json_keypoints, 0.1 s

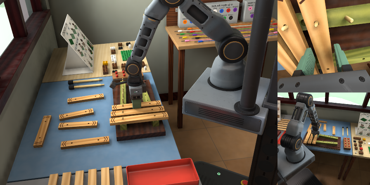R 416 168 84, 0 0 -100, 60 -80 0, 45. Base. Camera -183 1101 805, 45 -73 -52, -86 -50 -5
{"arm": {"points": [415.8, 167.4, 204.1, 396.8, 193.5, 84.0, 435.7, 141.7, 84.1]}, "base": [0.0, 0.0, 0.000]}

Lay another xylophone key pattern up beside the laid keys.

{"arm": {"points": [425.3, 198.7, 223.0, 410.0, 230.1, 103.0, 441.6, 167.7, 103.0]}, "base": [-0.2, 0.0, 0.000]}
